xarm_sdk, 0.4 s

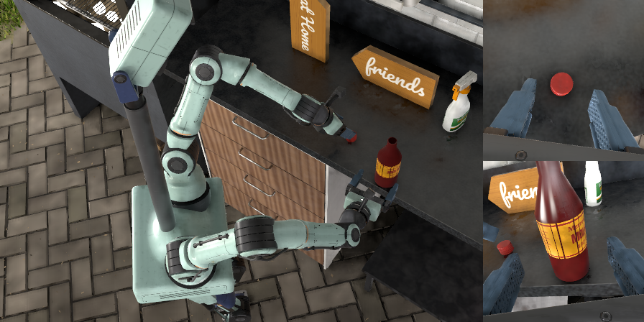R 534 -31 100, 59 77 -21, 79 -61 -1, 94. L 488 194 80, 55 21 -81, 36 -93 1, 60. Camera 198 -896 1564, -2 57 -82, 99 -11 -11
right.set_servo_cartesian([533.8, -30.9, 100.4, -178.1, -77.6, 50.5])
right.set_gripper_position(850)
left.set_servo_cartesian([488.1, 194.3, 79.6, 179.6, -36.4, 21.5])
left.set_gripper_position(543)

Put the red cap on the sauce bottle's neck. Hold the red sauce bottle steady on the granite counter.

right.set_servo_cartesian([574.1, 22.5, 83.4, -178.1, -79.2, 50.7])
left.set_servo_cartesian([512.0, 203.8, 38.8, 179.6, -36.4, 21.5])
